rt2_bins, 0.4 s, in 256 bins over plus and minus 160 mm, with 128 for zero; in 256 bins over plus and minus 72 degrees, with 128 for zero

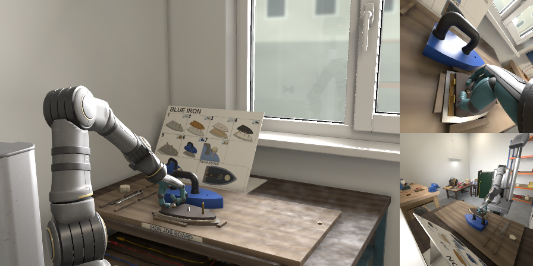R 485 12 37, 0 0 -100, 77 -64 0, 9, tips 14 24 90, 15 55 91, 5 36 62. Base. Camera -578 -574 498, 89 42 -19, 42 -91 -1

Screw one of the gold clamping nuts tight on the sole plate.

0 126 120 128 128 128 129 231 128 128 128 128 127 128 128 128 128 128 128 128
